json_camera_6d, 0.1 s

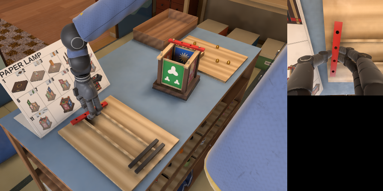R -232 69 1045, -1 74 67, 71 48 -52, 14, tips 0 -19 175, 15 18 177, -15 17 178. Base. Camera 797, 0 -74 -68
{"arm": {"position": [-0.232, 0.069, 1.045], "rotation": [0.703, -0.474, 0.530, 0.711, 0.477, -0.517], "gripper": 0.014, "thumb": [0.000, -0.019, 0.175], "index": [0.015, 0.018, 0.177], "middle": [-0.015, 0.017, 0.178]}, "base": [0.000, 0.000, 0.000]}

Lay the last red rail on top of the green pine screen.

{"arm": {"position": [-0.232, 0.062, 1.039], "rotation": [0.703, -0.474, 0.530, 0.711, 0.477, -0.517], "gripper": 0.000, "thumb": [0.000, 0.009, 0.161], "index": [0.015, -0.004, 0.168], "middle": [-0.015, -0.006, 0.167]}, "base": [0.000, 0.000, 0.000]}
